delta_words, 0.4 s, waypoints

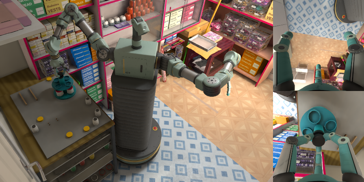R -544 1067 1248, 0 100 0, -94 0 -34, 30, tips 0 -23 146, 20 12 146, -20 12 146. L 614 1026 1104, 0 100 0, -98 0 17, 142, tips 0 82 147, 71 -41 147, -71 -41 147. Base. Camera 1270, 2 70 71, 100 -3 0

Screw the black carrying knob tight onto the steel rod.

R left 1 cw 59 close 14t500521490i474484483m526481483 L right 0 B500501500
